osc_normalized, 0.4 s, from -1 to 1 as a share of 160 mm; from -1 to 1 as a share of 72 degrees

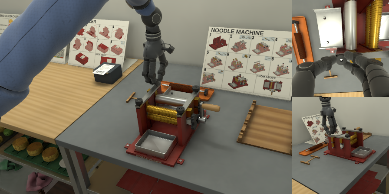R 565 -733 185, 1 0 -100, -77 64 0, 17, tips 0 -21 176, 15 19 177, -15 19 178. Base. Camera -506 -666 760, 85 -1 -52, -7 -99 -11

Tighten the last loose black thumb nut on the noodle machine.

[-0.013, 0.000, 0.000, 0.001, 0.000, -0.603, 0.98, 0.000, -0.007, 0.001, 0.000, 0.007, 0.003, 0.000, 0.007, 0.000, 0.000, 0.000, 0.000]
